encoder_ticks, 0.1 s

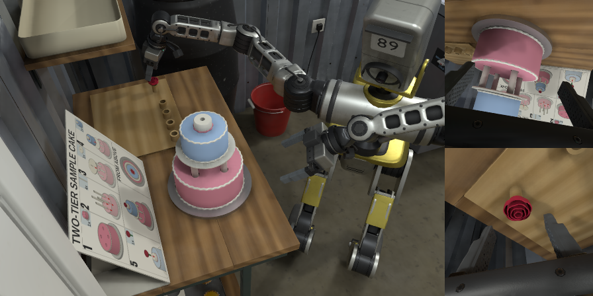R joints 79 130 -69 68 -94 86 -165, 16 -783 97, 8 -33 -94, 97 24 0, 64. L joints 146 5 -114 117 -81 11 -130, 301 -180 156, 20 -75 -63, 96 29 -4, 110. Torso joints 247. Base. Camera 930 -42 862, -62 -32 -72, -42 91 -4
2952,3524,1266,2821,982,3021,173,64,3712,2100,756,3378,1129,2174,573,110,247,0,0,2048

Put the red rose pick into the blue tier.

2964,3526,1243,2830,980,3007,179,64,3711,2100,756,3378,1129,2175,572,110,247,0,0,2048
